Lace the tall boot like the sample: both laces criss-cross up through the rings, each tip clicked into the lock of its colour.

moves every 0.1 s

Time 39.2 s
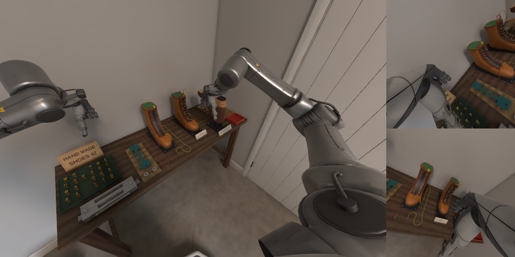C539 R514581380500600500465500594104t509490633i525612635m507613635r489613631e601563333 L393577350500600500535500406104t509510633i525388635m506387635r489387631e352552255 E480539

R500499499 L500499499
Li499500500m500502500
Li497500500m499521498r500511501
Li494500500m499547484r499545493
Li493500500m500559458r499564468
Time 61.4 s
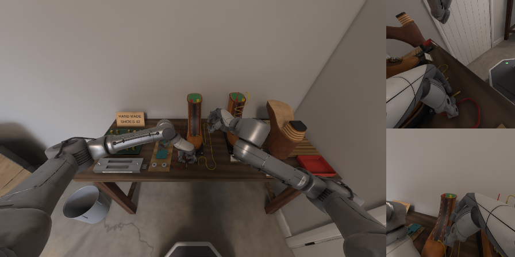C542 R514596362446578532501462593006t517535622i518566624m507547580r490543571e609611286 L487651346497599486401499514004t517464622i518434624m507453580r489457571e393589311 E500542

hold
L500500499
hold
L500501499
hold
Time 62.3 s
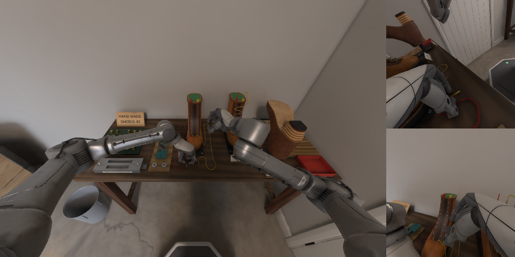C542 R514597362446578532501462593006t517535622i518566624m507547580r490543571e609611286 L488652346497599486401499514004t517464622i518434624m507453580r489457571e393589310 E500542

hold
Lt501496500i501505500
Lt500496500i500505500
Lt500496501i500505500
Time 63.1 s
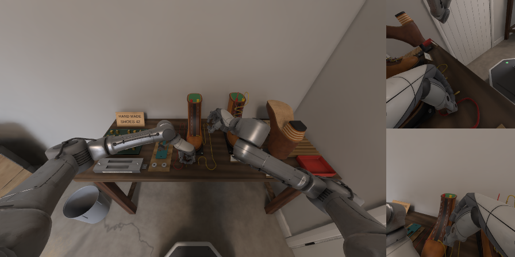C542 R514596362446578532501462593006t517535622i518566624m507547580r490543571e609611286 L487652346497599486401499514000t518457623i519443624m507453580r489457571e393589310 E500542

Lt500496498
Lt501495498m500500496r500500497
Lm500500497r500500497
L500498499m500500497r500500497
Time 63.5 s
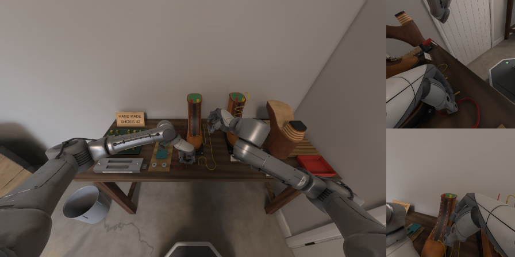C542 R514597362446578532501462593006t517535622i518566624m507547580r490543571e609611286 L488652346497599486401499514000t518457622i520444623m507453576r489457568e393589310 E500542

L500494499m500500497r500500497
L499487499501499499500
L499480500501496498500t501494498i501505498m500500497r500499497
L499475501503490496500
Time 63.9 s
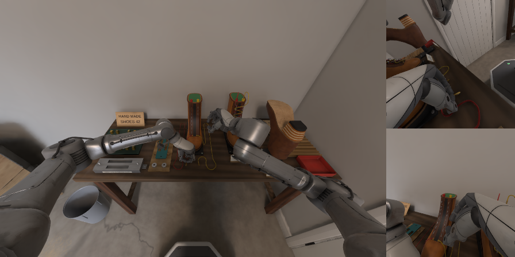C542 R514597362446578532501462593006t517535622i518566624m507547580r490543571e609611286 L487647346499599487401501511000t518457622i520444623m507453572r489456564e391588310 E500542

L499472502506483494500m500500497r500499497
L499470501508478492500
L500469501510475490500m500499498r500499498
L500469501510474490500
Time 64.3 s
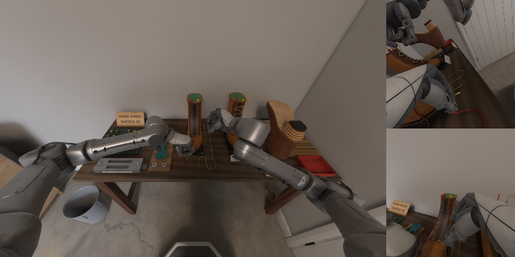C542 R514596362446578532501462593006t517535622i518566624m507547580r490543571e609611286 L488635348512599500402511482000t518457622i520444623m507453569r489455561e381588302 E500542

L501469501509473489500
R499500499 L501471502510473489500m500499499r500499500
R498501498 L502473502510473489500
R495502496500499500500 L503476503510473488500e522556470
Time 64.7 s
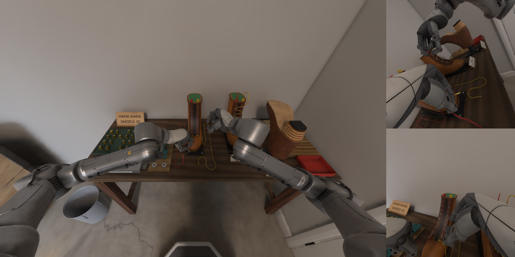C542 R513597362446578532501462593006t517535622i518566624m507547580r490543571e609611286 L489622350523595520419530449000t518457623i520444623m507451568r489454561e379603291 E500542

R492504495 L503481505511473488500e533559469
R491505495 L503485505511473488500e542557468
R490506495 L503486505511473488500
R489506494500499500500 L503486505511472488500
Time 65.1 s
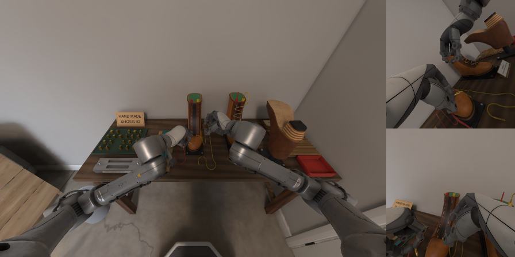C542 R509599360446578532501462593006t517535622i518566624m507547580r490543571e606613286 L490614353528586543451552430000t518457623i520444623m507451568r489454561e395626277 E500542

R489506494 L503487505512472488500
R490506494 L504488505512472488500
R490505494 L504489505512473489500e560526473
R491504495 L504491504510477491500e540512488
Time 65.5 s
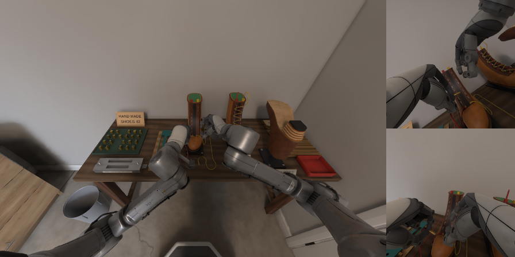C542 R505602358445578531500463593006t517535622i518566624m507547580r490543571e602617286 L491608357520572566492569428000t518457623i520444623m507451568r489454561e420641264 E500542

R493503497500499500500 L503494503508484494500e518502501
R496502498 L502497501505491496500e506499505
L500498500
hold
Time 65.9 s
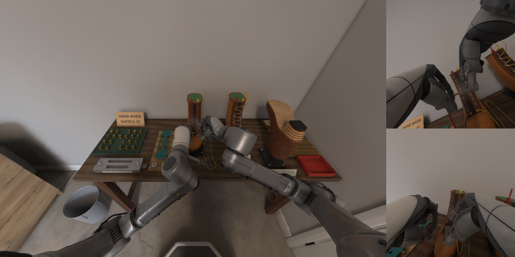C542 R503603357445578531499463593006t517535622i518566624m507547580r490543571e601617286 L491606358514566574507574433000t518457623i520444623m507451568r489454561e425642265 E500542

hold
hold
hold
R492502500500499500500
R485505501500498501500
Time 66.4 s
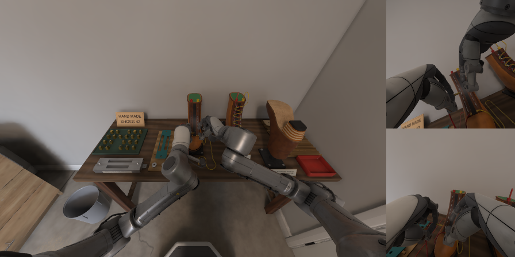C542 R502603357445578530498463593006t517535622i518566624m507547580r490543571e600618286 L491606358514566574507574433000t518457623i520444623m507451568r489454561e425642265 E500542

R483507502
R484508502501499501500
R489506502
R494504501
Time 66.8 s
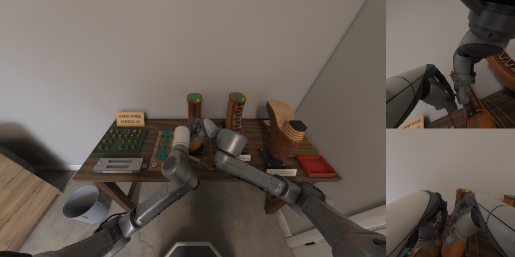C542 R496607359443577530497462593006t517535622i518566624m507547580r490543571e595621286 L491606358514566574507574433000t518457623i520444623m507451568r489454561e425642265 E500542

hold
hold
hold
Rt501504500i501496500
Rt501505500i501494500
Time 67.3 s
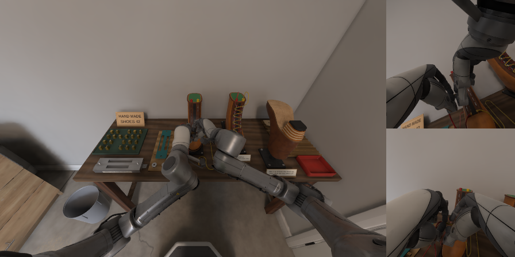C542 R495607359443577530497462593005t517535622i518566624m507547580r490543571e595621286 L491606358514566574507574433000t518457623i520444623m507451568r489454561e425642265 E500542

Rt501505500
Rt501505500i501494500
Rt501505500i501494499
Rt501505500i500494499
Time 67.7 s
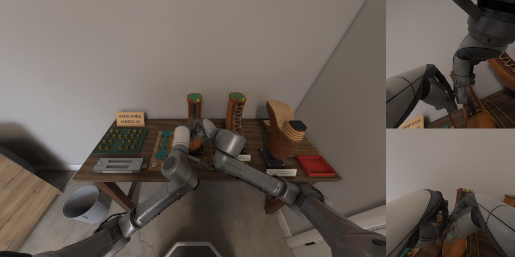C542 R495607359443577530497462593000t518541623i520559625m507547580r490543571e595621286 L491606358514566574507574433000t518457623i520444623m507451568r489454561e425642265 E500542

Rt500502499i500497498 Lt501495498i500502499
Rt501506497i501494496m500500498r500500498 Lt501496499i500501500m500501502r500501502
Rt501510495i502490494m500500496r500500497 Lm499501503r500501503
Rt501512495i502489494r500500497 L500499499t501496498m499501504r500501503
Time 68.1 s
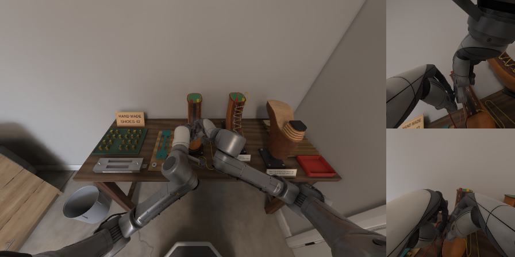C542 R495607359443577530497462593000t518543622i520557623m507547578r490543570e595621286 L491606358514566574507574433000t518457623i520443624m507452570r489455562e425642265 E500542

Rt501511496m500500497r500500497 Li500502499r500501502
Rt501511496m500500497r500500497 Lt501499499i500501499m500500501
Rt501509496i502492496m500500497r500500497 Lt500500501i500501500m501500498r500500499
Rt500505498i501495498m500500497r500500497 Lt500501501i501500500
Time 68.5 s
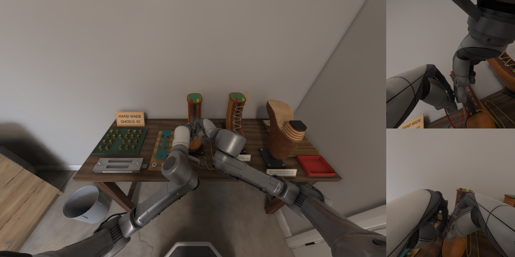C542 R495607359443577530497462593000t518543622i520557623m507547574r490543566e595621286 L491606358514566574507574433000t518457622i519443624m507453571r489455564e425642265 E500542

Rt500504498i501496498m500500497r500501497 Lt500501500i500499500m500500499
Rt500505498m500500497r500501497 Lt499504499i499495499m500499504r500501504
Rt500505498m500500497 Lt499506499i499494499m499500506
Rt500505498m500501497r500501498 Lt499509500i499492500m500500503r500501506
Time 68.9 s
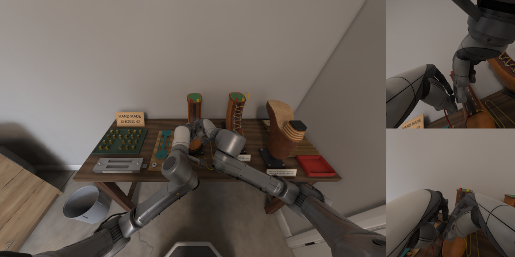C542 R495607359443577530497462593000t518543622i520557623m507547571r490544563e595621286 L491606358514566574507574433000t518459622i519440624m507452572r489456565e425642265 E500542

Lt499506500m500500502r500500504
Lt500502500m500500502r500500503
Lr500500502
L497499498500501499500m500500502
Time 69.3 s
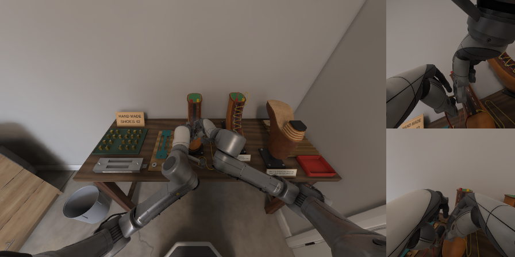C542 R495607359443577530497462593000t518543622i520557623m507548569r490545561e595621286 L491606358514566574507574433006t517465622i519433624m507453576r489456570e425642265 E500542

L494497496500505498500m500500502
L491496495501508497500m500500502
L489496494501509497500m500500502
L491497495500507498500m500500502
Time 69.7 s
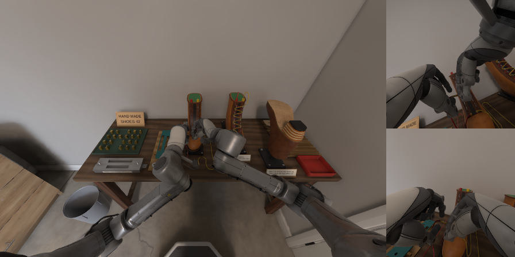C542 R495607359443577530497462593000t518543622i520557623m507548569r490545561e595621286 L489605357522565573504574433006t517465622i519433624m507453578r489456571e417641263 E500542

L496498497500504499500
hold
L500499499
Rt500505498i500497499r499501500
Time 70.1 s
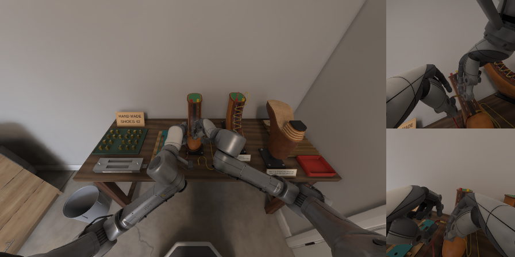C542 R495607359443577530497462593000t518543622i520557623m507548569r490545561e595621286 L488605356527564572501574433006t517465622i519433624m507453580r489456571e414640263 E500542

L500500501500498502500
L501502503500496506500
L503503504500494509500e510497511
L504504505500493510500e512497512
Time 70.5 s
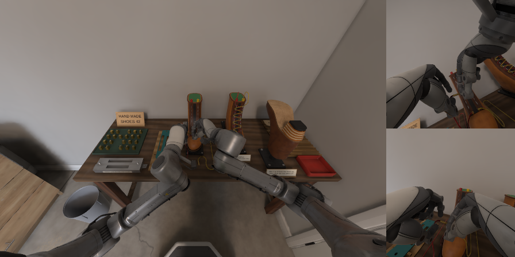C542 R495607359443577530497462593000t518543623i520557624m507548568r489546561e595621286 L488606358518566573499574433006t517465622i519433624m507453580r489456571e417640265 E500542

L503503504500494508500e510499510
hold
hold
Rt500505497
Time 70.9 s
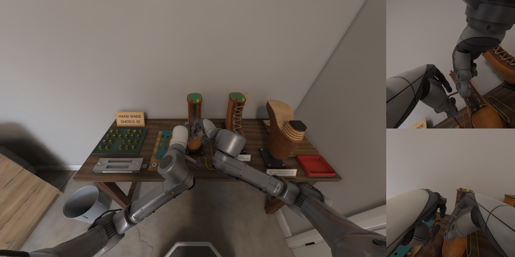C542 R495607359443577530497462593000t518543623i520557624m507548568r489546561e595621286 L488607359509567574498574433006t517465622i519433624m507453580r489456571e420640267 E500542

Lt500497500i500504500
Lt501495500i501505500
Li501506500
Lt501495500i501506500
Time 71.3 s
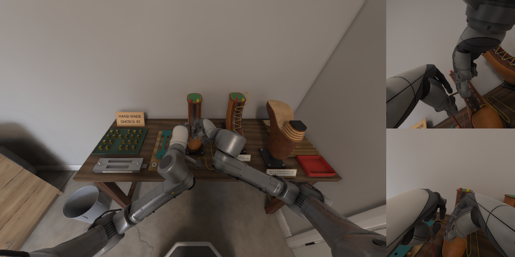C542 R495607359443577530497462593000t518543622i520557624m507548568r489546561e595621286 L488607359509567574498574433000t518461622i519438624m507453580r489456571e420640267 E500542

Rt500506498 Lt501495500i500506500
Li500506499
Rt500506497i501496498 Lt500499500i500501499
Rt500506498 Lt500496499i501505498
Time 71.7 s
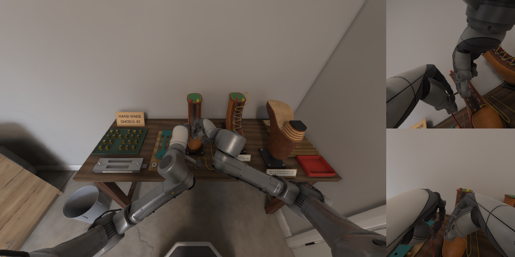C542 R495607359443577530497462593000t518543622i519557624m507548568r489546561e595621286 L488607359509567574498574433000t518458623i519442625m507453580r489456571e420640267 E500542

Rt500506498 Lt501493497i502508496m500500496r500500497
Rt500506498 Lt501494498i501507497
Rt500505498 Lr500500497
Rt500505498 Lm500500497r500500497
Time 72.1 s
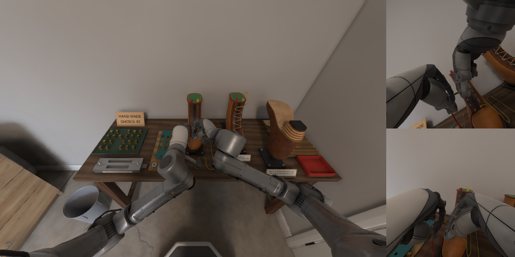C542 R495607359443577530497462593000t519544622i520557624m507548568r489546561e595621286 L488607359509567574498574433000t518458623i519443624m507453576r489456568e420640267 E500542

Rt500503499i500497499 Lm500500497r500500497
Rt500501500i500499500 Lm500500497r500500497
Rt500499500i500501500 Lm500500497r500499498
hold
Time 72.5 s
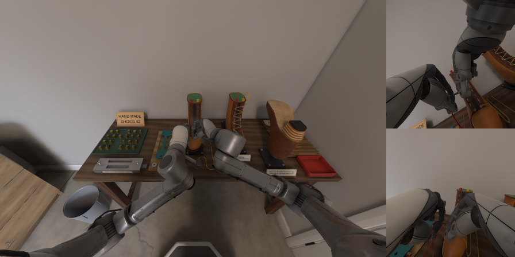C542 R495607359443577530497462593000t518543622i520557625m507548568r489546561e595621286 L488607359509567574498574433000t518458623i519443624m507453573r489456565e420640267 E500542

Rt499496500i499505500m500500502r500498504
Rt499493500i499508500m500500506r501498507 Lr500499499
Rt499493500m500500506r501498507
Ri499504499m500499504r500499506 Lt501493498i501506497m500499499r500499498
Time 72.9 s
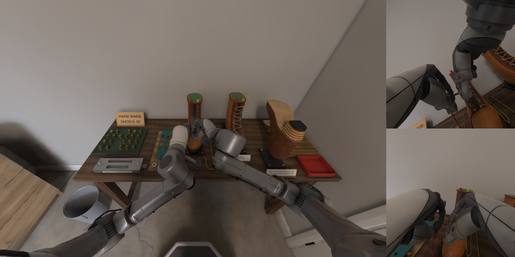C542 R495607359443577530497462593003t517537622i519565624m507548573r489544567e595621286 L488607359509567574498574433000t518458623i519443624m507453571r489455563e420640267 E500542

Rm500498505 Lm500499498r500499498
hold
R501498498499500499500m500499504r500500501
R503496497497502499500
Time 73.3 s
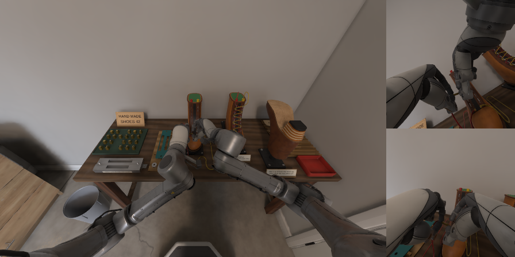C542 R495607359443577529497463593005t517535622i518566624m507546578r489543571e595621287 L488607359509567574498574433000t518458623i519443624m507452570r489454562e420640267 E500542

R506495498493505498500m500501502 L500500500
R511496499487508496500e497485519 L501501502499499500500m500501501r500501501
R518499505484508495500 L502503505496497501500
R528504512482505496500 L503505509493495502500e514495516
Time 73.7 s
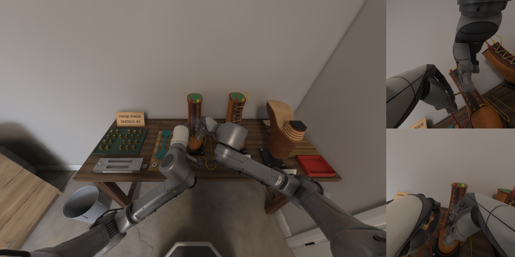C542 R501607359449584521505478597005t517535622i518566624m507547580r489543571e595616292 L489608360508569572499572431000t518458623i519443624m507452570r489454562e422640269 E500542

R533511519482501497500 L504508514491493503500e512490526
R533515523484498499500 L506510518490492503500e512486532
R525518527485495502500 L506513522488491503500e511481537
R514522529484493504500 L505517526487491504500e510476540
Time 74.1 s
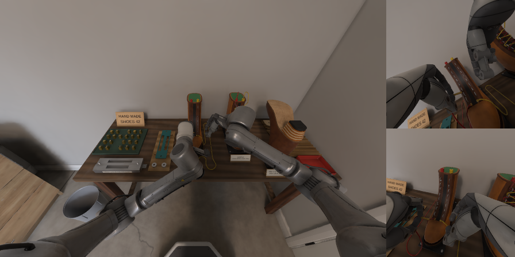C542 R513613368450587498502503600005t517535622i518566624m507547580r489543571e603608295 L490613368497579561505561421000t518458623i519443624m507453570r489455562e426634281 E500542

R505522528486493506500 L505518526488491504500e508476537
R501519522491493506500 L504518523491493502500e506479530
R500514514497495506500 L504514516495496501500e503485520
R499507506501497504500 L503509509
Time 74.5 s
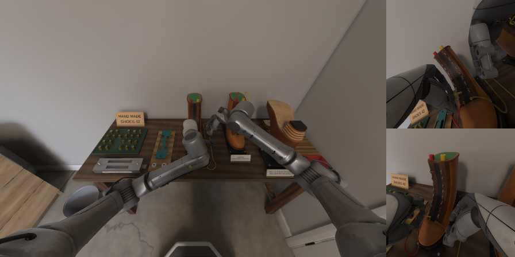C542 R515621376445581480492518598005t517535622i518566624m507547580r489543571e602605297 L492621376488586550511551414000t518458623i519443624m507453570r489455562e429625293 E500542

R498503501 L502504503499500500500
hold
L499499499
hold
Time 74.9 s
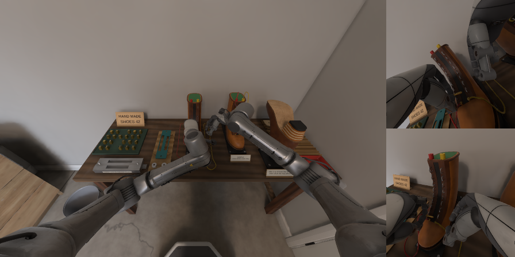C542 R515623378443580480490517598005t517535622i518566624m507547580r489543571e602605297 L493623378488587548511549414000t518458623i519443624m507453570r489455562e430625294 E500542

hold
hold
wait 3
L501502502499499499500
R499499499501500500500 L503504504498498498500
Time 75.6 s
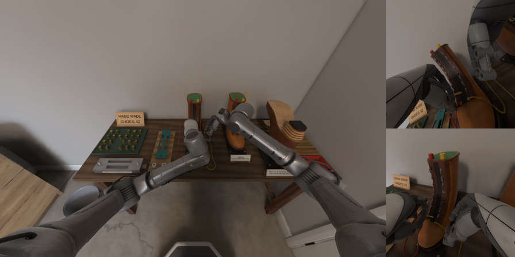C542 R515623378443580481490517598005t517535622i518566624m507547580r489543571e602605297 L493623378488587548511549414000t518458623i519443624m507453570r489455562e430625294 E500542

R498500500503500500500 L505506505498499495500
R497502501506500500500 L505506505498501491500e497498502
R496503501507500500500 L503505504499503489500e490499500
R496503501508500501500 L502503502500505488500e487503495
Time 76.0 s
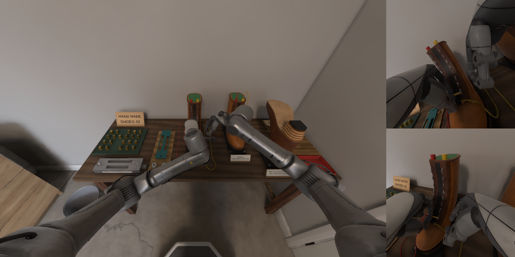C542 R514624379443581486490510599005t517535622i518566624m507547580r489543571e601608295 L496626381498589545516545412000t518458623i519443624m507453570r489455562e430625294 E500542

R496503502508500501500 L501503501500506487500
R496504501508500500500 L501503501501507487500
R496504502508500500500 L502502501501507488500
R496504502509500500500 L502502501501506488500
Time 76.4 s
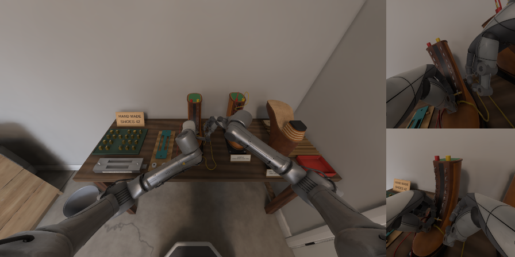C542 R513625380443582495490499599005t517535622i518566624m507547580r489543571e600612292 L498628382516588545515543411000t518458623i519443624m507453570r489455562e424628290 E500542

R497504501508500500500 L502501501501504490500
R497503500506500501500 L502501500500503494500
L502500499500502497500
R499500499501500500500
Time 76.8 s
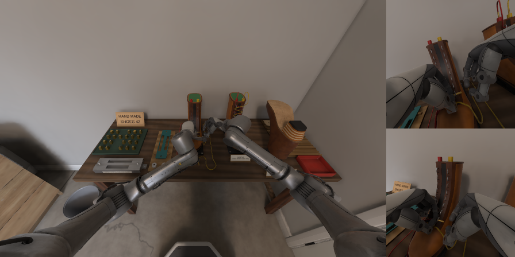C542 R512627381442581503490489599005t517535622i518566624m507547580r489543571e599615290 L499628382529585544515541410000t518458623i519443624m507453570r489455562e422629288 E500542

hold
hold
R498499499508500501500
R496500499516499503500
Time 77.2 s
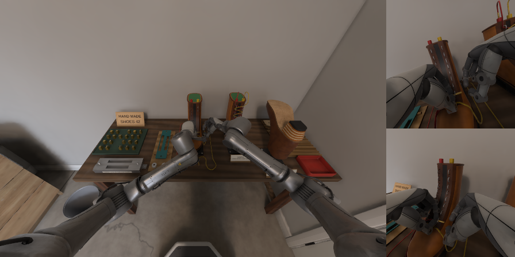C542 R511627381441580509489481598005t517535622i518566624m507547580r489543571e599617288 L500628382530585544515541410000t518458623i519443624m507453570r489455562e422629288 E500542

R493502499524498504500
R491503499528497505500
R490504498525498504500
R490504499518499503500
